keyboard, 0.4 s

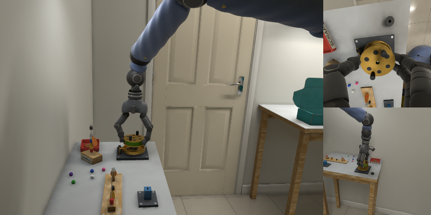R -100 432 1118, 0 100 -6, 100 0 -4, 73, tips 0 -49 176, 15 46 175, -15 48 178. Base. Camera 505, 1 25 97, 100 -5 0

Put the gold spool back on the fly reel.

> f13 w1 x15
